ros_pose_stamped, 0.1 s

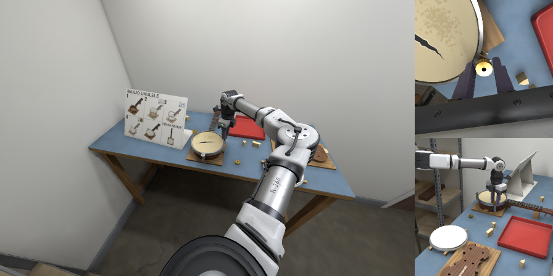R 860 -38 93, 0 0 -100, 88 -48 0, 28. Base. Camera 254 8 598, 75 7 -66, 9 -100 0
pose: {position: {x: 0.8601, y: -0.0379, z: 0.0932}, orientation: {x: -0.859, y: -0.512, z: -0.001, w: 0.000}}
gripper: {position: 0.0282}
base: {forward: 0.0000, left: 0.0000, turn_left: 0.000}

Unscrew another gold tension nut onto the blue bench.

pose: {position: {x: 0.8601, y: -0.0377, z: 0.0934}, orientation: {x: -0.858, y: -0.514, z: -0.001, w: 0.000}}
gripper: {position: 0.0003}
base: {forward: -0.0001, left: -0.0001, turn_left: 0.000}
